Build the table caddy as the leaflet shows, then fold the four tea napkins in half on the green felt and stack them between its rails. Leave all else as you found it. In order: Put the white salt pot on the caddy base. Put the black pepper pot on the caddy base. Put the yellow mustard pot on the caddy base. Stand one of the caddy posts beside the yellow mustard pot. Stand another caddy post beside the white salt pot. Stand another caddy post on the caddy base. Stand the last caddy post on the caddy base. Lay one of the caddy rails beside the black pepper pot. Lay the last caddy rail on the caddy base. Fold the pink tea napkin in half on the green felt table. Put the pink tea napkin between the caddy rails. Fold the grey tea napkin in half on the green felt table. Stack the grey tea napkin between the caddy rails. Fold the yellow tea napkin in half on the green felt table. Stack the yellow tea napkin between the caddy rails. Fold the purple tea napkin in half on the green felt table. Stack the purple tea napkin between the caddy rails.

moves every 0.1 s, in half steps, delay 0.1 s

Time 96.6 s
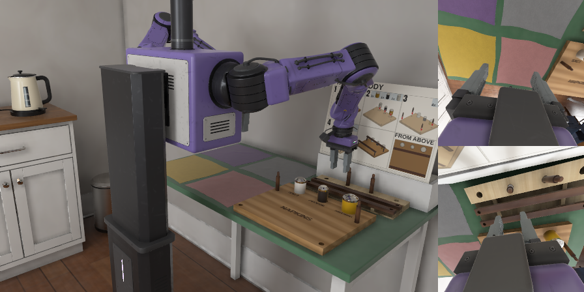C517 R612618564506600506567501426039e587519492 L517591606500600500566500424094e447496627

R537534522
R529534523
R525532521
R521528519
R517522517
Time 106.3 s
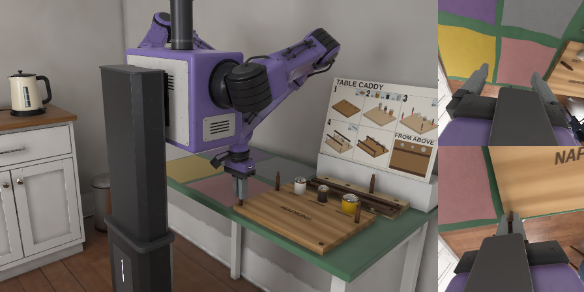C517 R519629528507600505567499426012e570510517 L517591606500600500565500424094e447496627

R500504500
R500506500
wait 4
R500500500500500500524
hold
hold
hold
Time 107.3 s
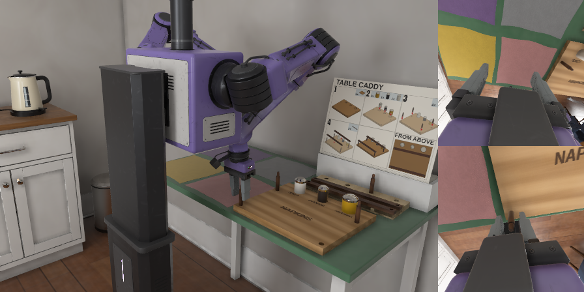C517 R519629528507600505567499425036e570510517 L517591606500600500565500424094e447496627

R500498500
hold
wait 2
R504496502
R508490506
R513482509
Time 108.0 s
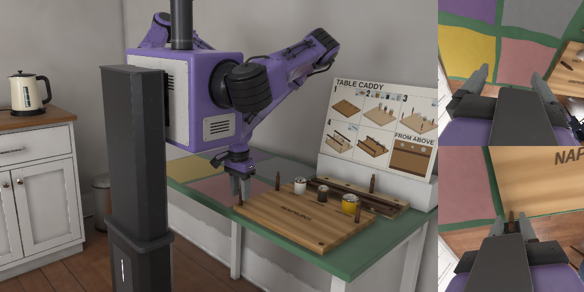C517 R519628528507600505567499426036e570510517 L517591606500600500566500424094e447496627

R519478513
R531470518
R543464520
R555458519
R563458519
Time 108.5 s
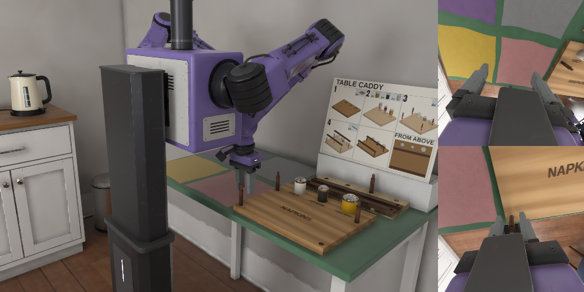C517 R524623531507600505567499425036e571503512 L517591606500600500566500424094e447496627

R573460516
R581464516
R587470513e526478423
R589478513502500500500
R593486513502500498500
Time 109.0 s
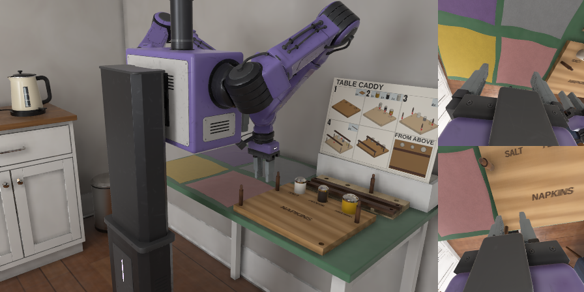C517 R540615535507600506567500426036e575494497 L517591606500600500565500424094e447496627

R595494513
R597498513502500496500e520510453
R597502513502500496500e520516455
R597504513504500496500e520518459
R597506513e516520465
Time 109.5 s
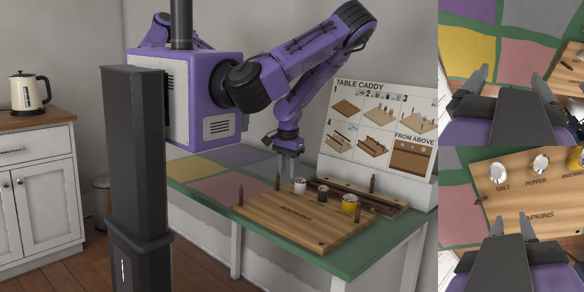C517 R561613538508599507567500426036e581495484 L517591606500600500565500424094e447496627

R597504511504500496500e516522467
R597504513502500496503
R597502513502500496500
R597504513502500496500
R597504513504500496500e515530479
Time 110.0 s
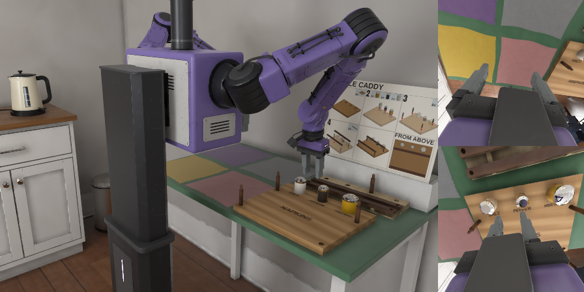C517 R582614541510599509567500426039e584500477 L517591606500600500565500424094e447496627

R597504513
R597504511504502496500
R597504513
R597504513504500496500
R595504513
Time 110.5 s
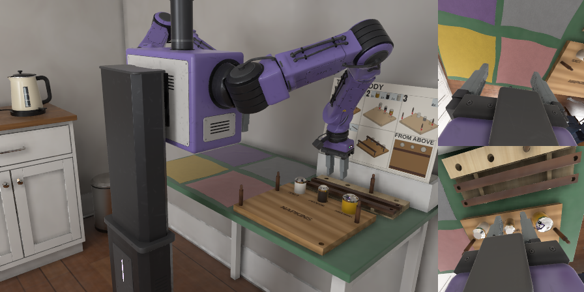C517 R603615544512599511567500425039e587506474 L517591606500600500565500424094e447496627

R593504513504500496500e512538501
R589508515
R579514516504500496500
R569518518
R555524521
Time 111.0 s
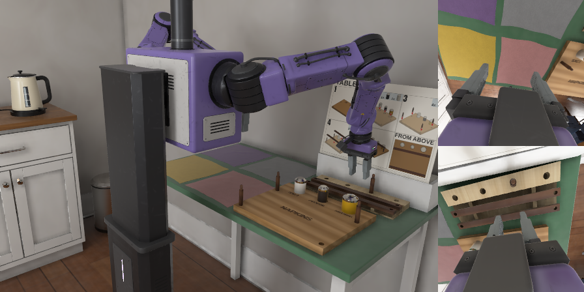C517 R623617547514598513567500426039e589514476 L517591606500600500565500424094e447496627

R545528524
R537532522
R529534525
R525532521
R521530521
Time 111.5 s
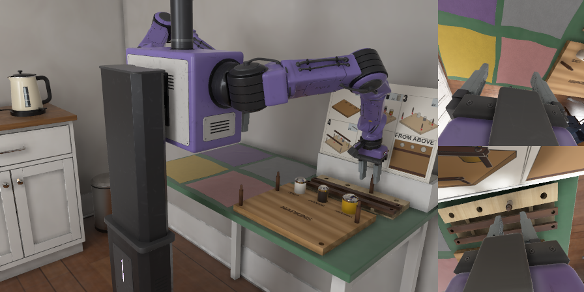C517 R633623552515598514567500426039e590523483 L517591606500600500565500424094e447496627

R519524517
R515518513
R511512509
R506508506
R504504504
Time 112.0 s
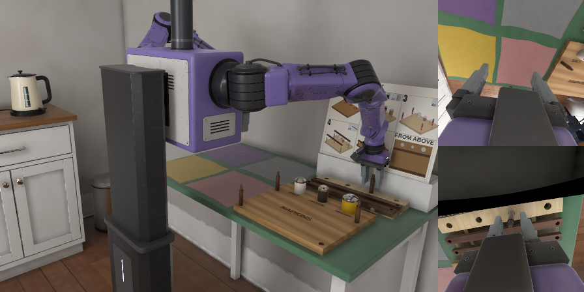C517 R637628555515598514567500426039e589530489 L517591606500600500565500424094e447496627

hold
hold
hold
R500500500500500500486
hold
hold
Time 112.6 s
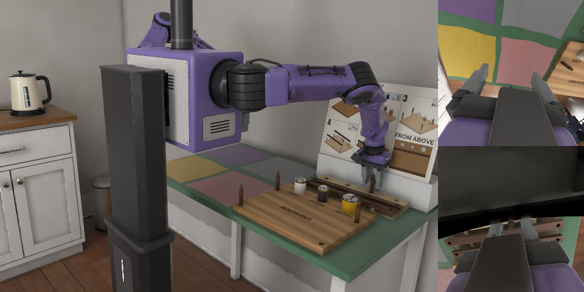C517 R638629556515598514567500426030e589530490 L517591606500600500566500424094e447496627

hold
R498500500500500500475
hold
hold
hold
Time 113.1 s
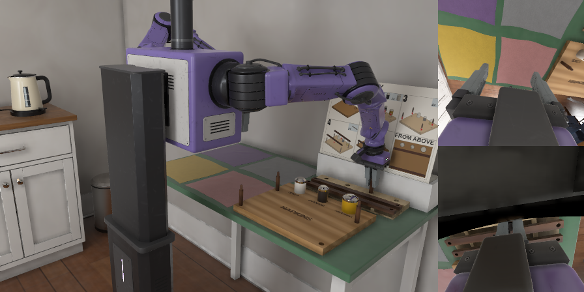C517 R638629556515598514567500426013e589530490 L517591606500600500566500424094e447496627

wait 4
R500496500
R500490500
R500484500
R500480498
R498472498e503486486
R496462496
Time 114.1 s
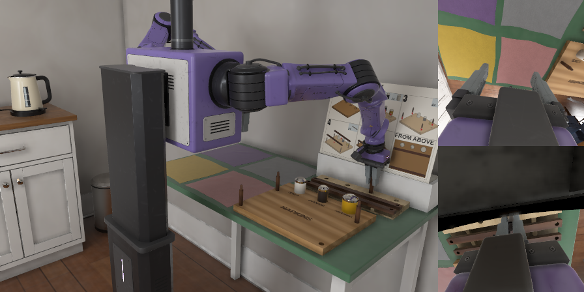C517 R638627556515598514567500426013e589529489 L517591606500600500566500424094e447496627

R490456493
R483452487
R475452479500496500500
R466452472500490500500
R456454466500478500500
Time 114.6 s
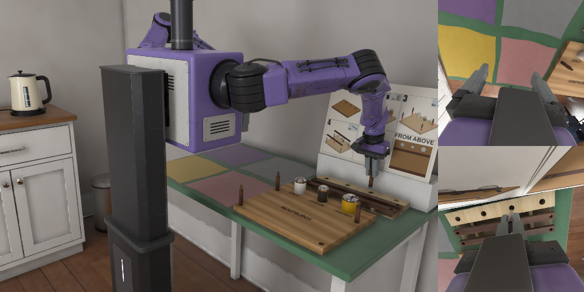C517 R635618554515598514567500426013e590522483 L517591606500600500565500424094e447496627

R450458461498468502500e498464428
R442464455498462502500e498474422
R439468451498460502500e496482418
R437474449500460500500
R437476447500460500500
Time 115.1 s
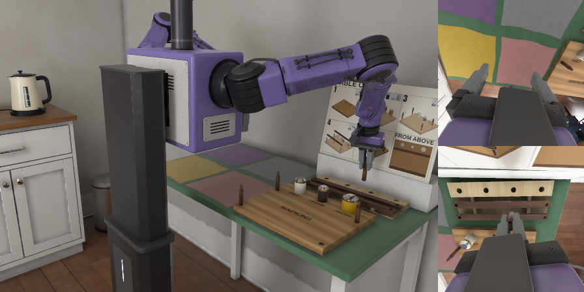C517 R624609545512598517582500442013e589514468 L517591606500600500566500424094e447496627

R437482447498460500500
R439486445498460502500
R443492443498460502500e484518421
R445496439500458502500
R447498439500458500500
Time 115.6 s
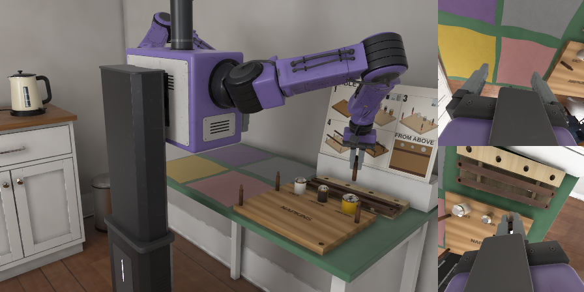C517 R611604533507598520595500469013e586513451 L517591606500600500565500424094e447496627

R449500437500460500500
R447500439498460500500
R447502437498460502500
R447502439498458500500
R449504437498460500500
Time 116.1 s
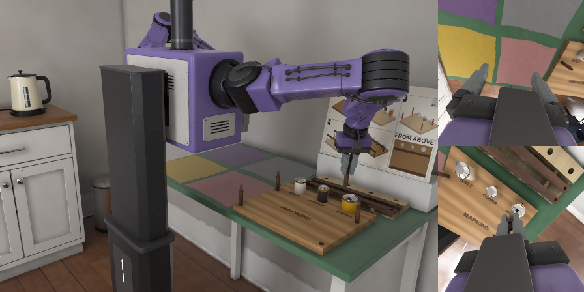C517 R600604520500598521600500499013e580521432 L517591606500600500565500424094e447496627

R449506435498460500500
R450510431498460502500
R450516427498464502500
R452522424498470500500
R454530420498476500500
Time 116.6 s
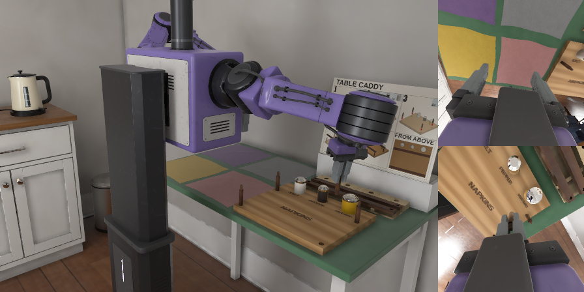C517 R589605506494598520596500528013e566539416 L517591606500600500565500424094e447496627

R456534416498478500500
R455538414498476500500
R455538412498476500500
R455538412498476500500
R457538414498478502500
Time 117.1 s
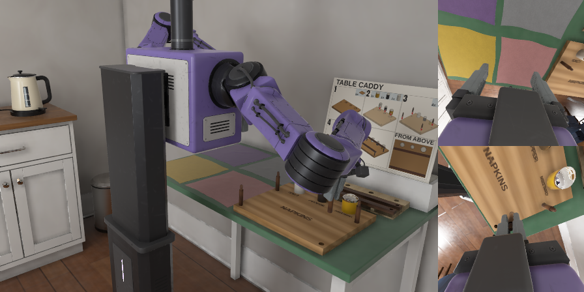C517 R579612489491598519589499545013e542556405 L517591606500600500566500424094e447496627

R462538422496478500500
R466538434498478500500e431486488
R473534449498484500500e455472486
R480528463e475464485
R489520477e494470492
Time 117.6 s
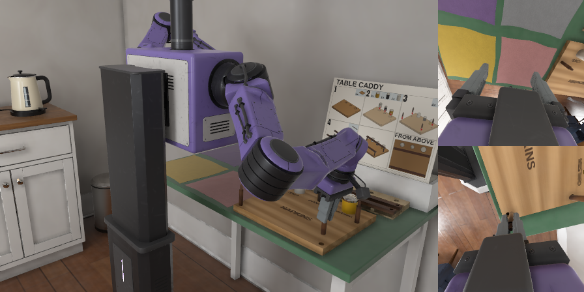C517 R571620473488598517581500559013e523556402 L517591606500600500565500424094e447496627

R495514488e504476494
R500508496
hold
hold
hold
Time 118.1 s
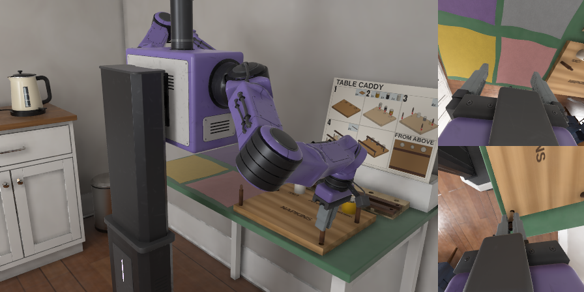C517 R570623470488598517580500560013e522551400 L517591606500600500566500424094e447496627

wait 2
R500502502
R502504502
R502506502
R502506502
R500506502
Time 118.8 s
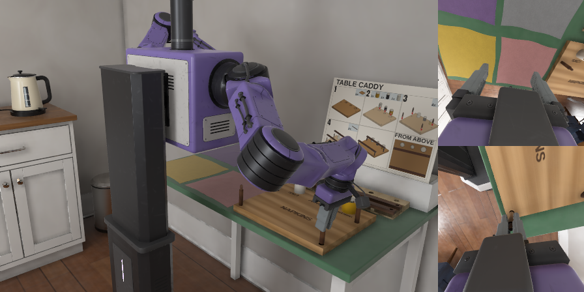C517 R570624470487598517580500560013e523551400 L517591606500600500565500424094e447496627

R500506500
R500508500
R500508500
R500508500
R500508500
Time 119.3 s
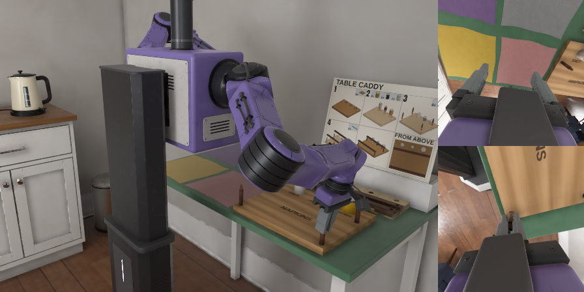C517 R571625470488598517580500560013e523552400 L517591606500600500565500424094e447496627

R498510500
R498510500
R500510500
R500510500
R500510500
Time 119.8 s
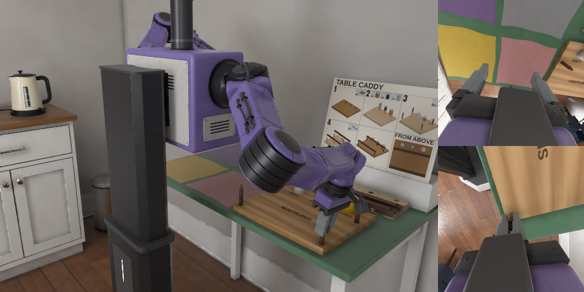C517 R570627471488598517580500560013e523552400 L517591606500600500566500424094e447496627

R500510500
R500510500
R500500500
hold
hold
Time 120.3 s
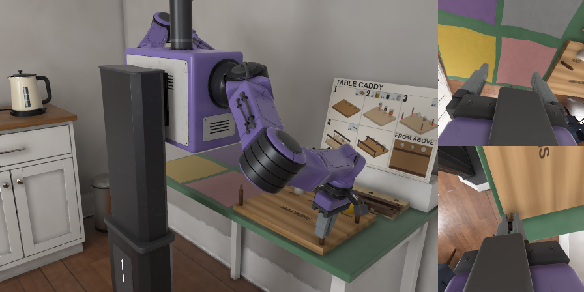C517 R570629470488598517580500560013e524552401 L517591606500600500566500424094e447496627

hold
hold
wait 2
R500502500
R500504500
R500506500
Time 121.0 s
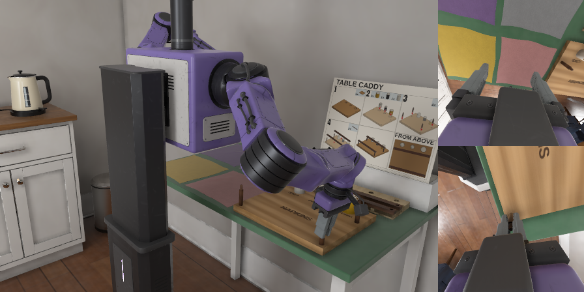C517 R570629471487598517580500560013e524552401 L517591606500600500565500424094e447496627

hold
hold
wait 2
R500500500500500500522
hold
hold
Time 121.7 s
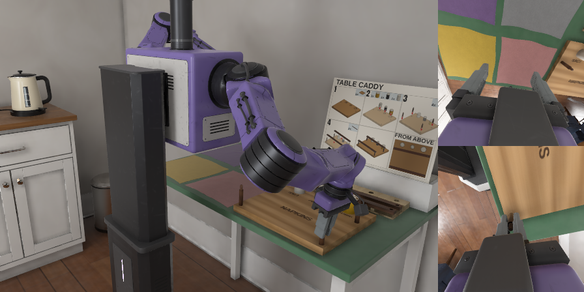C517 R570629470488598516580500560028e524552400 L517591606500600500565500424094e447496627

hold
R500500500
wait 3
R500492500
R500482500
R500470500
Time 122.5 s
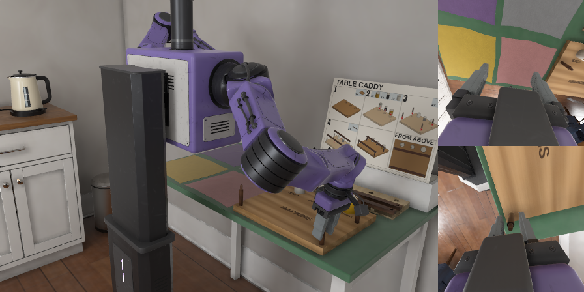C517 R571628471488598517580500560035e524552400 L517591606500600500566500424094e447496627

R500462500
R504452506
R511446511e514490499
R523446521e534492502
R534450530e552494505
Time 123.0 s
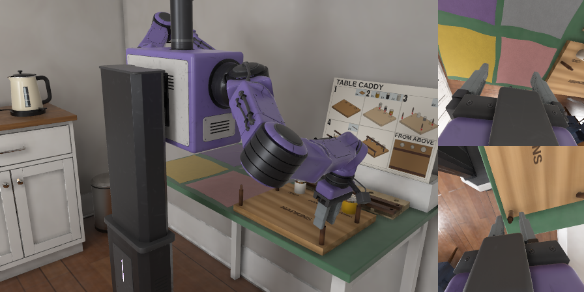C517 R571620471488598516580500560035e524549400 L517591606500600500566500424094e447496627

R544460544
R549468554
R551478565498498498500
R550486571496498496500
R546492580496496496500
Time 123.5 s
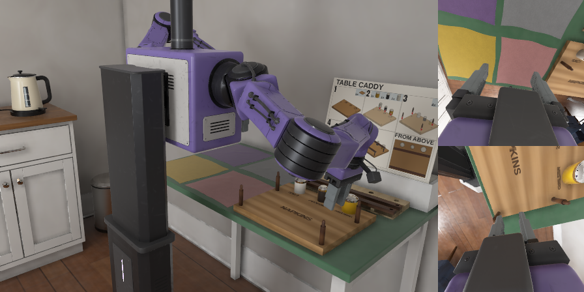C517 R580611481488598516580500560035e541546402 L517591606500600500565500424094e447496627

R544496584496496494500
R541498586496496494500
R539500588494496494500
R539500588494496494500
R539502588496494494500
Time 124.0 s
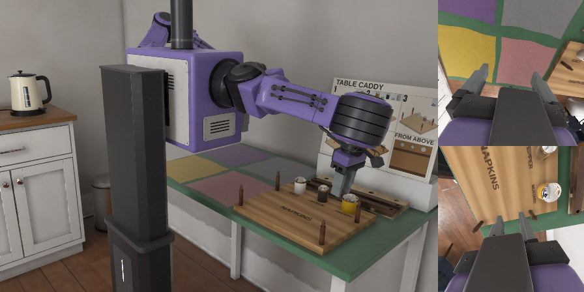C517 R590610499490599511578500562035e567536416 L517591606500600500565500424094e447496627

R539502588496494494500
R539502588496494494500
R539502588496496494500
R539500588496496492500
R539502588496496492500
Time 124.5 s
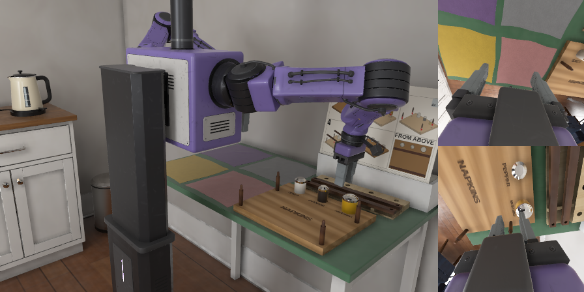C517 R598611518494600506576501565035e584523439 L517591606500600500565500424094e447496627

R539502588496496494500e527486601
R536506584496496494500e521498599
R534510578496494494500
R532518568496496494500
R531528556498496496500
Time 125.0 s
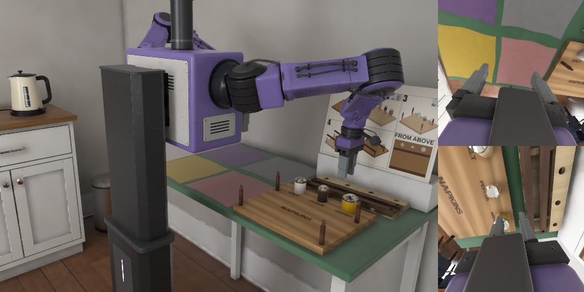C517 R606612537498600501574501568035e590520462 L517591606500600500566500424094e447496627

R526540545
R524548533
R519554521
R517556511
R512554505e501536522
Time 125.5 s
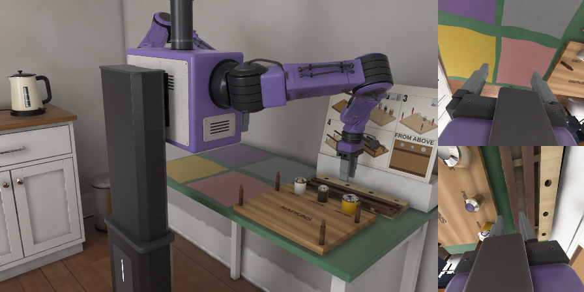C517 R611620547499600500572501569035e591525476 L517591606500600500565500424094e447496627

R508550504500500498500e501536518
R504544504
R502538502
R502534500
R502532498
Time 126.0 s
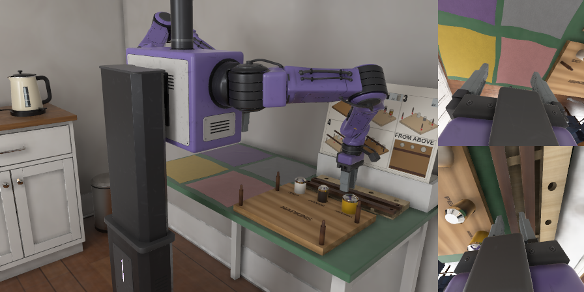C517 R613630548500600500572500569035e591531480 L517591606500600500566500424094e447496627

R500530498
R500526500
R500520500
R500512500
R500506500
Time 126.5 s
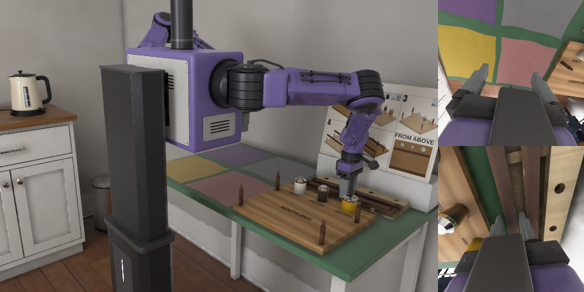C517 R613637548500600500572500569035e590535482 L517591606500600500566500424094e447496627

hold
hold
hold
R500500500500500500494
hold
hold
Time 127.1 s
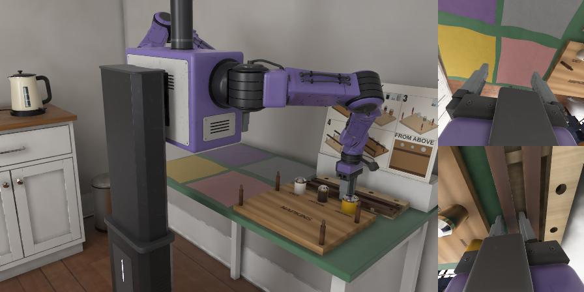C517 R613637548500600500572500569032e590535482 L517591606500600500565500424094e447496627

hold
R500500500500500500471
hold
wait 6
R500496500
R500492500
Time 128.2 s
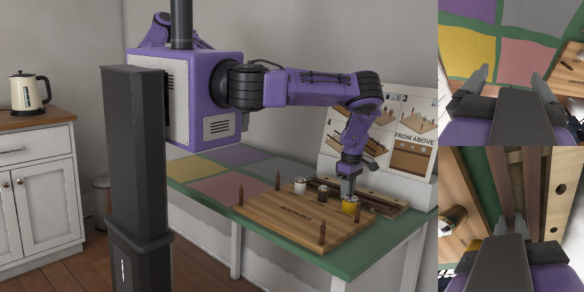C517 R613638548500600500572500569021e590535482 L517591606500600500565500424094e447496627

R500484500
R500478500
R500468500
R500458500
R500450500
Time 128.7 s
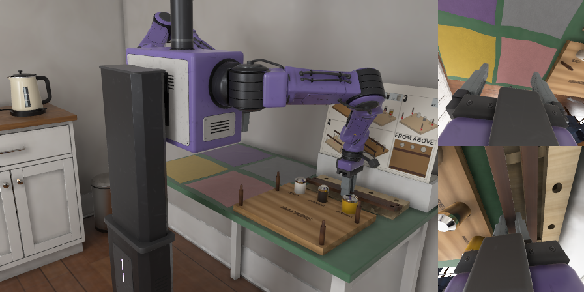C517 R613634548500600500572500569021e591533481 L517591606500600500566500424094e447496627

R500444500e501472480
R498440500e501472478
R496438498e501472480
R490440495e501472476
R482450491e499470474
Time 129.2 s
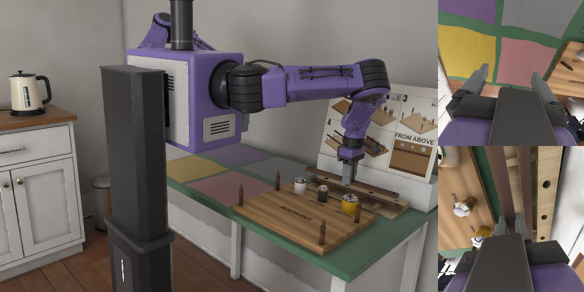C517 R613622548500600500572500569021e591527477 L517591606500600500565500424094e446496627

R467462484e498472470
R457472476500502502500e498474468
R444484471e498480462
R436494465e498486460
R430498462498502500500e496486462
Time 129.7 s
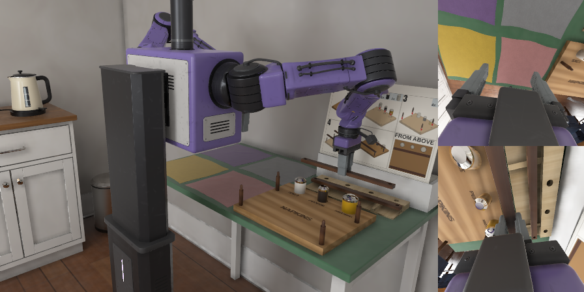C517 R606614544500600500573500568021e591521470 L517591606500600500566500424094e447496627

R428500462e496488462
R428500462498502500500e496492460
R428500462500504502500e496496462
R434500463
R440504467
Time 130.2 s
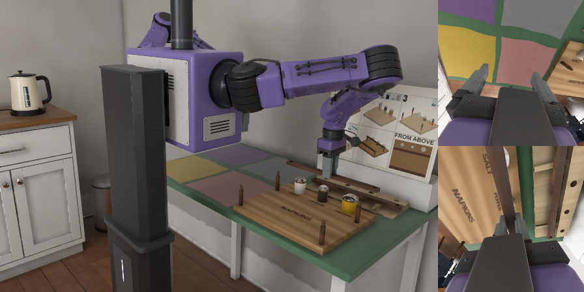C517 R591614536500600500574500567021e590519462 L517591606500600500565500424094e447496627

R453508474
R463510480
R475510487
R484510493
R494510496
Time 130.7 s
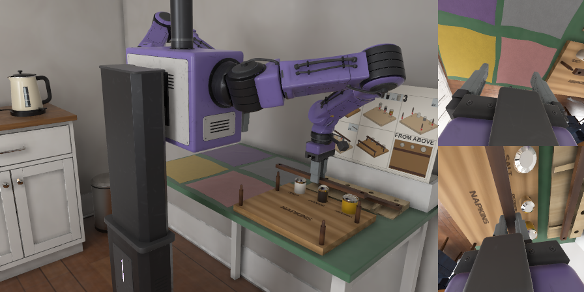C517 R581615530500600500575500567021e589518458 L517591606500600500566500424094e447495627

R498510498
hold
hold
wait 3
R498500500500502498500
R498502498
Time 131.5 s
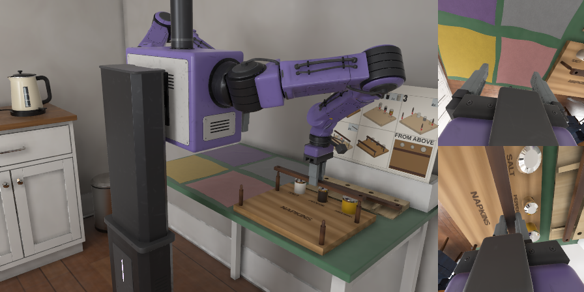C517 R580617530499600500575500567021e590519458 L517591606500600500565500424094e447495627

R498504498
R500504500
R500506500
R500506500
R500508500
